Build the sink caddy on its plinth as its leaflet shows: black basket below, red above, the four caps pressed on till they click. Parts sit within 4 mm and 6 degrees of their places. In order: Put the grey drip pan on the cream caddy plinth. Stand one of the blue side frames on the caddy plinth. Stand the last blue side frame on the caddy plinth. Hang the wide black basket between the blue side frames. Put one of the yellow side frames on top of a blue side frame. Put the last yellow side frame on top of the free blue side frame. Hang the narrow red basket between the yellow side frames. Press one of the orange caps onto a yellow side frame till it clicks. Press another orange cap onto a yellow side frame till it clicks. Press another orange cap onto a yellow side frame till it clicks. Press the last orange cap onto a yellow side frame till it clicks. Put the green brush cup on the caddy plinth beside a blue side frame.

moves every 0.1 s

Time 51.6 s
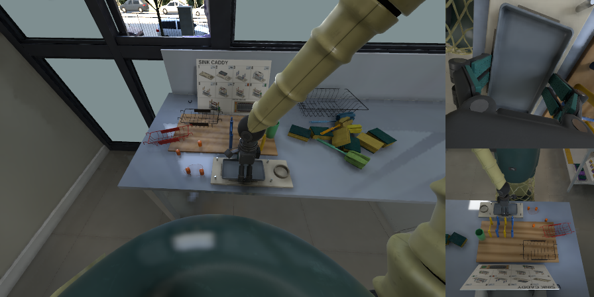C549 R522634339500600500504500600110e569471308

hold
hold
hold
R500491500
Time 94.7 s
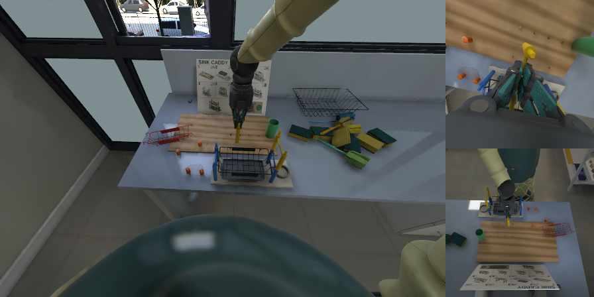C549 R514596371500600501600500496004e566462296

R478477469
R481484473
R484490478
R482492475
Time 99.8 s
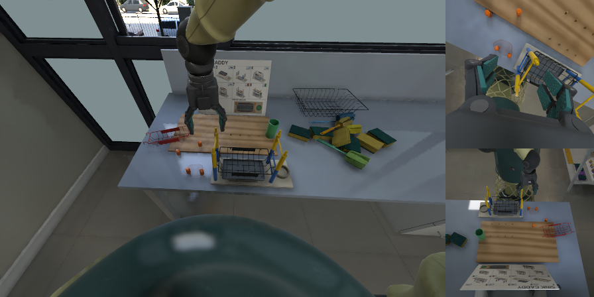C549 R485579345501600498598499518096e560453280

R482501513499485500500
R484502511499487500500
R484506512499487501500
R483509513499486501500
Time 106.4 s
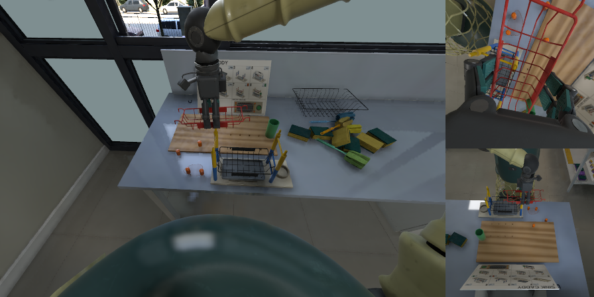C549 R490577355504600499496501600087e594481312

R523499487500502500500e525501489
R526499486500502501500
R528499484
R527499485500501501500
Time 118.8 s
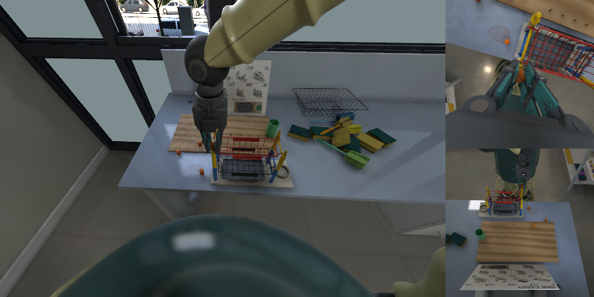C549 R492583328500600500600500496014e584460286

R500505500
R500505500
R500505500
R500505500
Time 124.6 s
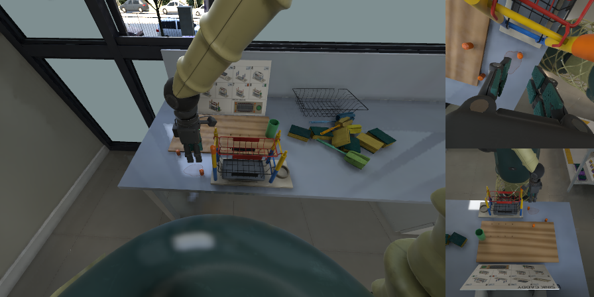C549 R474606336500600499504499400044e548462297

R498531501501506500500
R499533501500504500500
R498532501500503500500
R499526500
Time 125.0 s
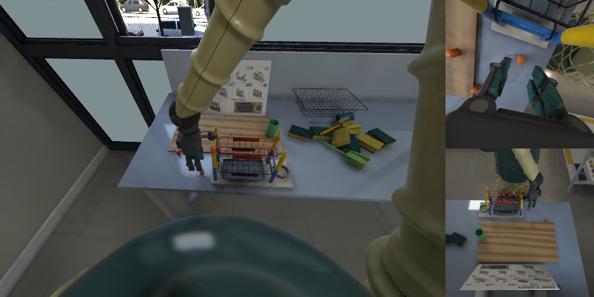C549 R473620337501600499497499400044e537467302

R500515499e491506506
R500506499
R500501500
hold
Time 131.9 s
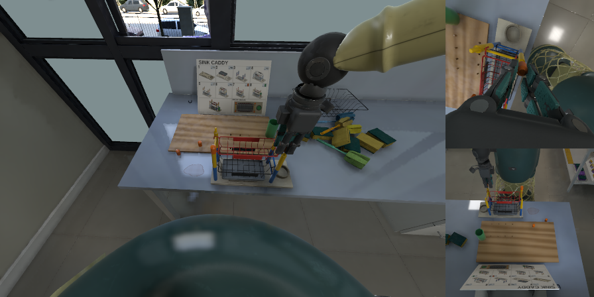C549 R546581326501600501496501400018e624465256

R500506500
R499505500
R499505500
R500506500
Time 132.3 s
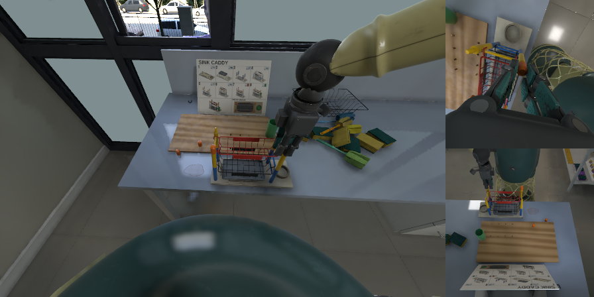C549 R546584326501600500496500400018e623465257

R500505499
R500505499
R499505500e501501505
R499505501
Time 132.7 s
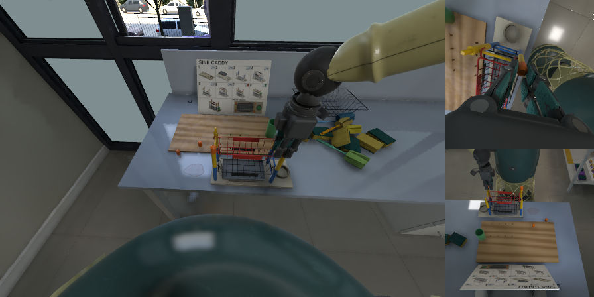C549 R546586326501600500496500400018e623465259

R500507501
R500509500
R500511500
hold
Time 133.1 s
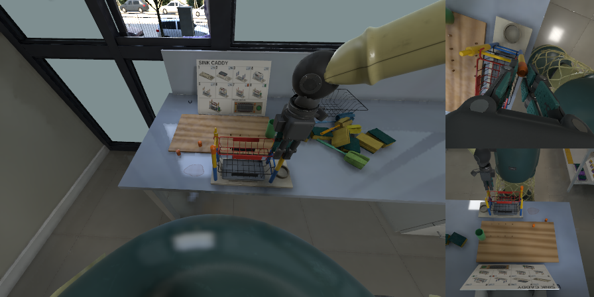C549 R546588326501600501496501400018e622465260

hold
hold
R500500500500500500500
hold
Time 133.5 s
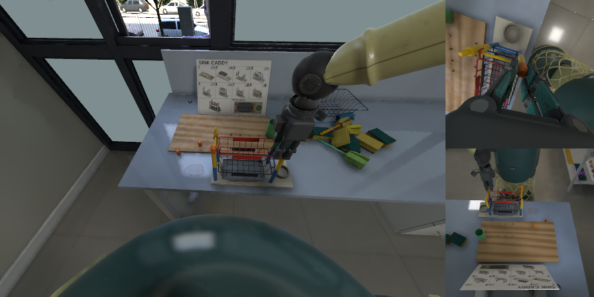C549 R546588326501600501496501400017e621464259

hold
hold
R500500500500500500518
hold
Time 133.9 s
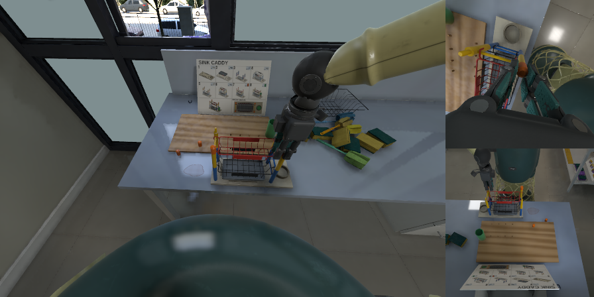C549 R546588326501600501496501400021e621464259

hold
hold
hold
hold
R499495500500500501500
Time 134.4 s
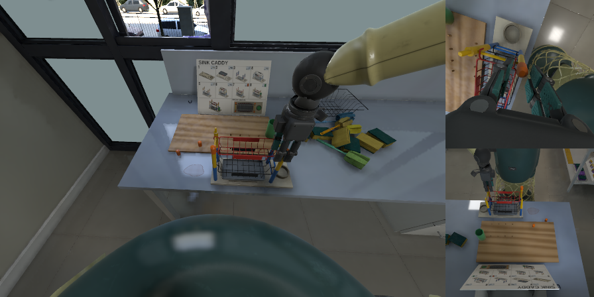C549 R546588326501600501496501400036e621464259

R499488501
R495482502500498500500e503500495
R487479505500494500508e499500501
R474485510500489500500e490499515
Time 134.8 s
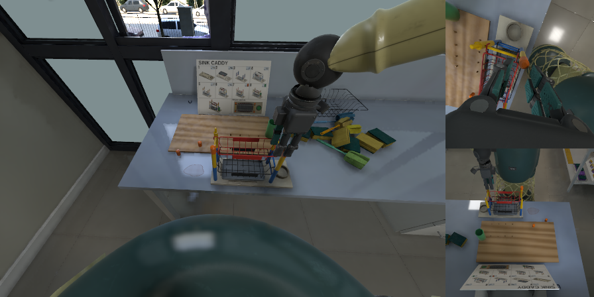C549 R544582326500600501499501400036e622465258

R464492515500484500500e482498530
R458498517500481500500e477499538
R457500517500481500500e476501540
R457502516500481501500e476504539
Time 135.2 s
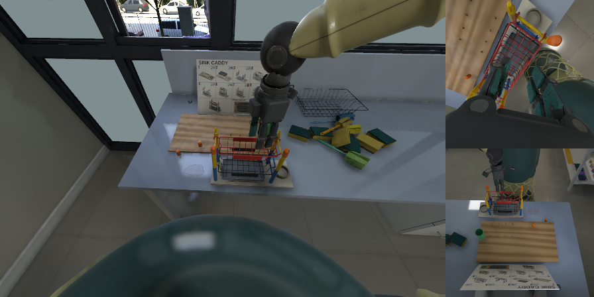C549 R526579333501600501526500404044e613464272

R457502516500481501500e476506538
R457502517500481501500e476507537
R457502517500481501500e475508536
R457502516500481501500e474509535
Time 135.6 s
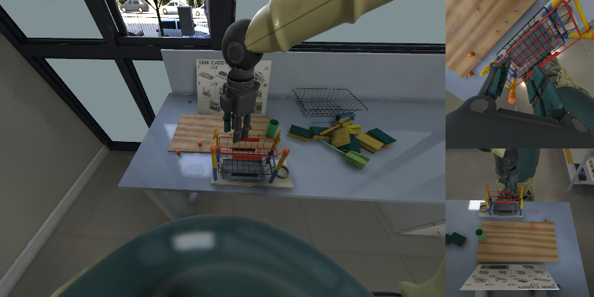C549 R508579340501600500553500415044e601466289

R457503516500481501500e474511534
R457503517501481501500e474512533
R458502517501481501500e474513532
R461502515500482501500
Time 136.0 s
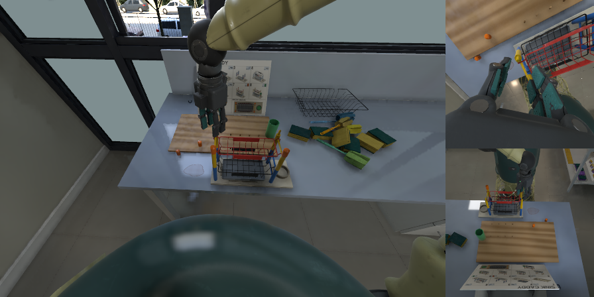C549 R489580347500600500575500434044e588471303

R465503514500484501500
R472508511500487501500e480512522
R476515509501490501500e482514521
R474526510501488501500e477518525
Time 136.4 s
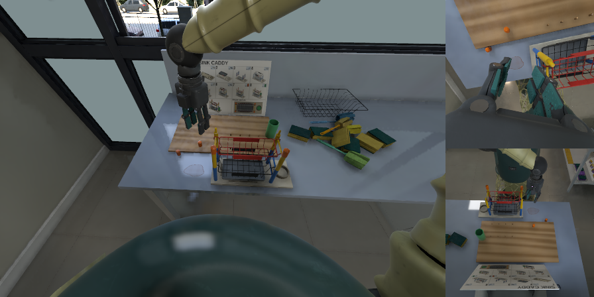C549 R476584352500600500587500451044e578477313

R468534512500486500500e470523530
R465540514500485500500e466527533
R465541514501484500500e466529531
R466541513501484501500e466531529
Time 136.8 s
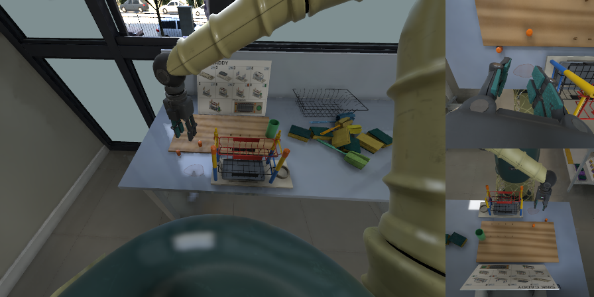C549 R463598357500600500595500469044e564489327

R466541512500485501500e467532526
R468541512501486501500e468532523
R472539511501488501500e472530520
R483531507501492501500e480523514
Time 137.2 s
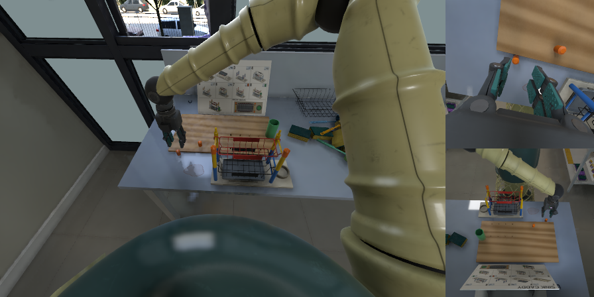C549 R447618363500600499600500493044e550503338

R492522503501496500500e489513507
R498510501
R500502500
hold
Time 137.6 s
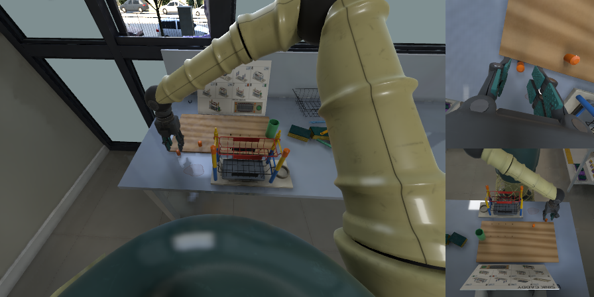C549 R445624364500600500600500497044e547506340

hold
hold
R501505500
R501510501
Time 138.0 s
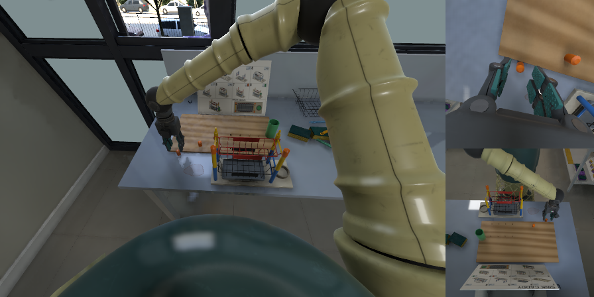C549 R445625364500600500600500496044e546507340

R501516501
R500519500
R500517499e497511506
R500513500e499509505
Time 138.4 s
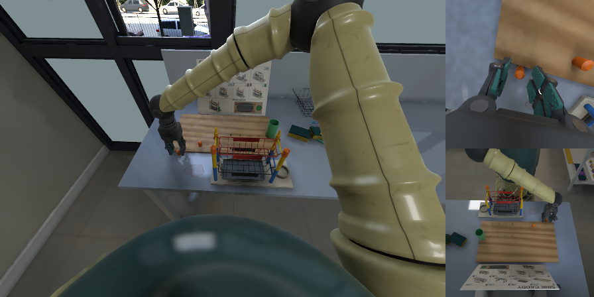C549 R445633364500600500600500497044e545510342

Re499504502
hold
R500500499500500500460
R500500499500500500460
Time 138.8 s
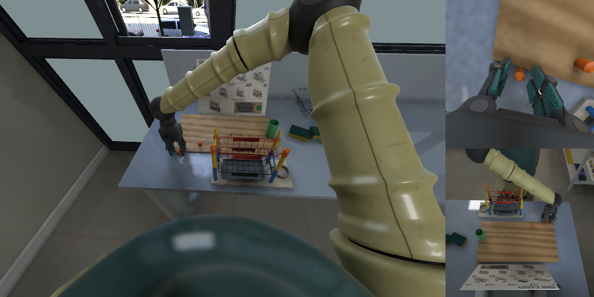C549 R445634364500600500600500497037e544511342

R500500500500500500460
R499500500500500500472
R500500500
R500500500
hold
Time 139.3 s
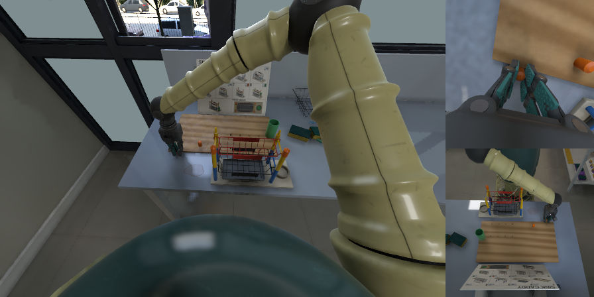C549 R445634364500600500600500497015e544511342

hold
R501492500
R504483499
R512471496
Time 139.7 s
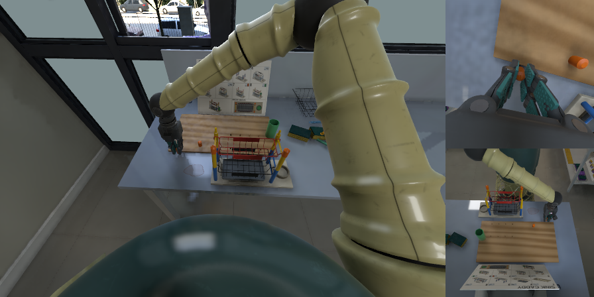C549 R447629364500600500600500497015e546509341

R521462494e529478488
R528457493e537477487
R531458492e539476484
R532459491e539477482
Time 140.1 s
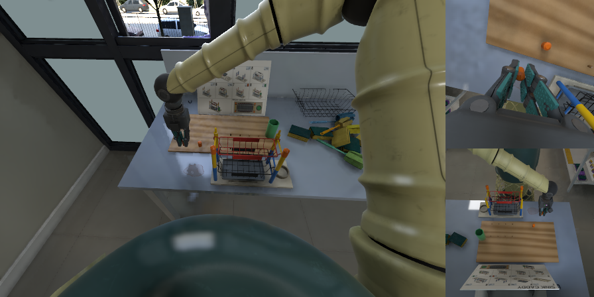C549 R459611360499600501600501497015e560498335

R533459491e539479480
R534459491e539480479
R533460491e539482478
R533460491e538483477
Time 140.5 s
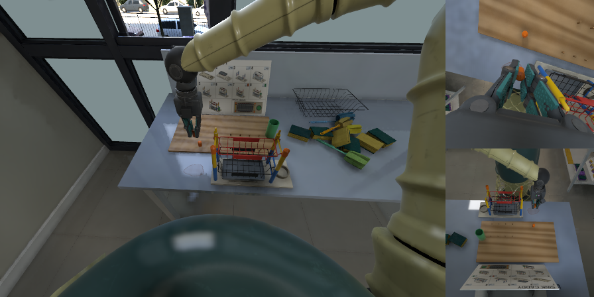C549 R473593357499600501600501496015e578489325

R533460491e538485476
R533463491e537487476
R532469491e534491477
R527479493
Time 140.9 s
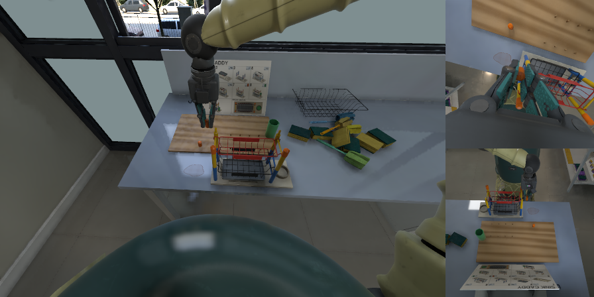C549 R487578353499600501600501496015e594483315

R521491494
R514501497
R508507498
R503506499
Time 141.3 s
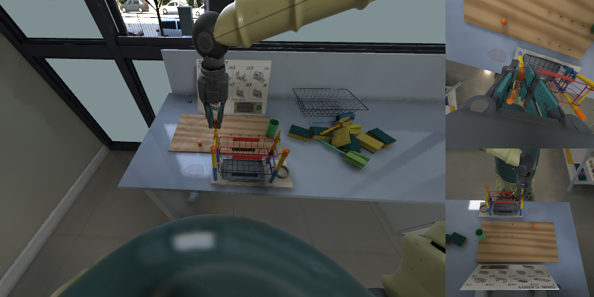C549 R493578351500600500600500496015e600483311

hold
R500500500
hold
hold
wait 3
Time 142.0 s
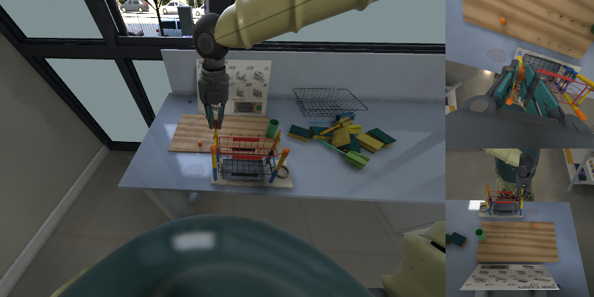C549 R493579351500600500600500496015e600483311

R499500501500500501500
hold
R500501501
R500503501
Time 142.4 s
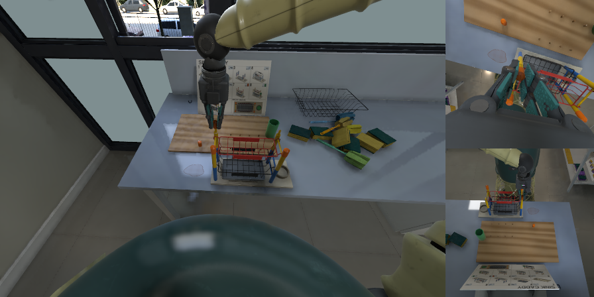C549 R493579352499600500600501496015e600483312

R499505500
R499505500e501504504
R500505500
R501506500
